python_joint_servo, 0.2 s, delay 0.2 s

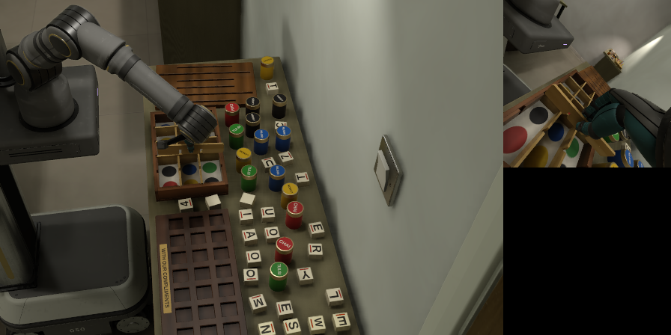R joints 51 40 12 79 22 88 -135, 403 -213 89, 0 5 -100, 2 100 5, 0, tips 13 32 104, 18 45 105, 4 45 105. Torso joints 489. Base. Camera 338 -1231 1139, 14 66 -74, 98 -18 3
arm.servo_j([0.897, 0.703, 0.214, 1.377, 0.387, 1.544, -2.355])
arm.gripper.move(0.000)
arm.move_thumb(0.013, 0.032, 0.104)
arm.move_index(0.018, 0.045, 0.105)
arm.move_middle(0.004, 0.045, 0.105)
torso.move(0.489)
base.move(0.000, 0.000, 0.000)

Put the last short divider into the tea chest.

arm.servo_j([0.924, 0.770, 0.196, 1.298, 0.358, 1.576, -2.400])
arm.move_thumb(0.014, 0.037, 0.103)
arm.move_index(0.017, 0.042, 0.104)
arm.move_middle(0.004, 0.043, 0.104)
